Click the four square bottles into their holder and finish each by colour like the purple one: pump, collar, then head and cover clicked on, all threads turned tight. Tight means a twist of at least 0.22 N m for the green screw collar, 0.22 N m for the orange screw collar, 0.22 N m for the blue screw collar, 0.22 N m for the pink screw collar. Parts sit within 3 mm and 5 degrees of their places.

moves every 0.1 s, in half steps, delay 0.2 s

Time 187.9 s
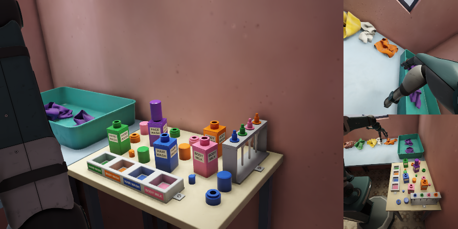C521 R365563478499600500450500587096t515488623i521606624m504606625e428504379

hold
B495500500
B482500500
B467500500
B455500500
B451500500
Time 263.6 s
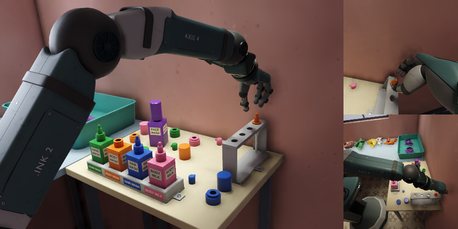C521 R551578461498596528586487550030t515524624i524570625m506570625e469516365

R501504498501500498500
hold
hold
hold
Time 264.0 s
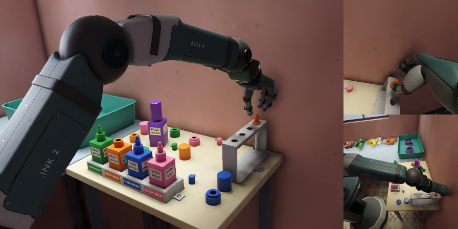C521 R552580462498596529586487549030t515524624i524570625m506570625e470518366

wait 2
R500516500t500504500i500495500m500496500
R500530500
R501532498t500504500i500494500m500496500
R501524498t500503500i500494500m500496500
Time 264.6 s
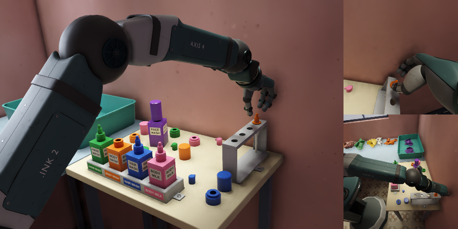C521 R552582462499596529586486549029t515525624i524569626m506569625e470518367

R500514500t500503500i500494500m500496500
Rt500503500i499494499m500496500
R500500500t500503500i499494499m500496500
Rt500503500i500495500m500496500
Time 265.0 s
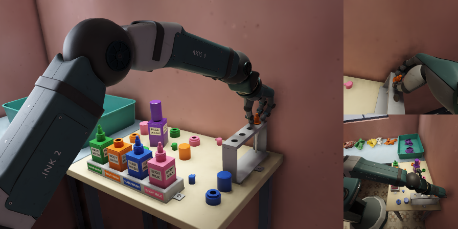C521 R553587461499596529586486549017t515530624i524561626m506563625e471519367

Rt500503500m500496500
Rt500499500i500501500m501500500
Rt500503499i499499499m500499499
Rt501507498i499497498m500497498
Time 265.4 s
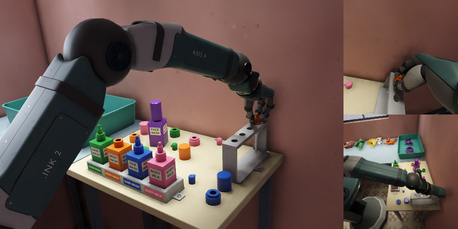C521 R553587461499596529586486549010t515533624i524556625m506559625e471519367

Rt501510497i499495498m500496498
R500496500m500496498
R500470500m500495499
R500440500t500508498i499496499
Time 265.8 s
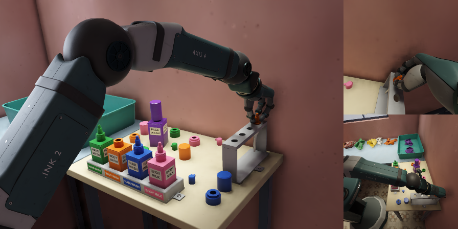C521 R553587461499596529586486549006t516535623i524555625m506558624e471519367

R498422499t500509498i499495499
R500414500t501508498
R500412500t501509498
R496412500
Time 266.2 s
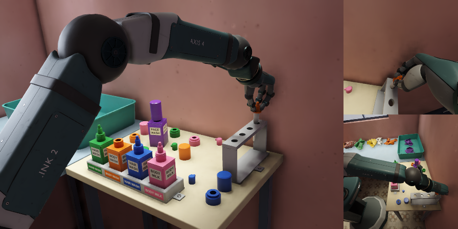C521 R553576461499596529586486549006t515535624i524554625m507558625e470517366

R476420496500498500500t501509497
R452434493499494502500
R426456490497492501500
R406478487497488501500
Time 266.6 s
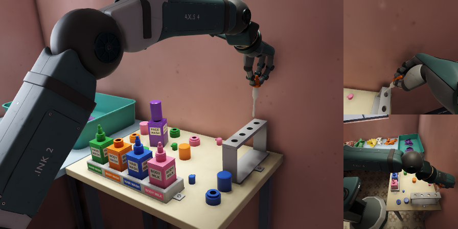C521 R551558461498596529586486549005t515535624i524554625m507558625e467515364

R397494486497486501500t501509497m499494497
R394504487497486501500t501511496i499495498
R392508487496486502500t501513496i499494498m499493497
R392506487496484502500
